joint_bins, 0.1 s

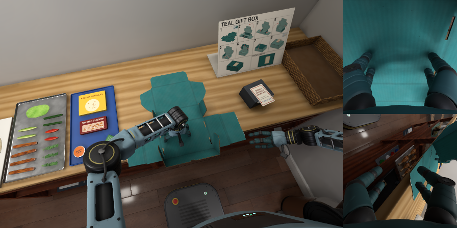R joints 60 82 -117 89 -7 42 45, 339 -341 865, 25 73 -64, 22 60 77, 68, tips 18 -42 131, 19 42 131, -19 42 131, -19 -42 131. L joints 73 15 -106 77 -103 67 156, 463 33 875, 0 0 -100, 1 100 0, 108, tips 19 63 131, 19 -62 131, -19 -62 131, -19 62 131. Torso joints 818. Base. Camera 215 104 1681, 41 -8 -91, -23 -97 -2

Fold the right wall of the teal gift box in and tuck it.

122 119 127 118 138 130 120 154 128 128 128 128 128 128 128 128 128 128 128 128 128 128 128 128 128 128 128 244 128 128 128 128 128 128 128 128 128 128 128 128 128 128 128 128
